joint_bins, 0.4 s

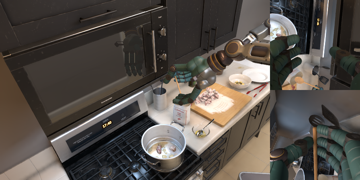R joints 72 53 55 108 -31 -28 111, 892 -477 325, 98 8 -20, -14 -48 -86, 6, tips 0 -18 231, 37 16 234, 0 17 234, -37 16 234. L joints 22 36 56 91 101 -44 28, 923 56 565, 72 -18 -67, 55 -44 71, 81, tips 0 56 232, 37 -53 234, 0 -53 234, -37 -53 235. Torso joints 279. Camera 945 901 1164, 18 -80 -57, -98 -14 -11

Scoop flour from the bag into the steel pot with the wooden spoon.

134 135 135 123 110 138 130 0 128 128 128 128 128 128 128 128 128 128 128 128 127 127 127 127 128 126 128 107 128 128 128 128 128 128 128 128 128 128 128 128 128
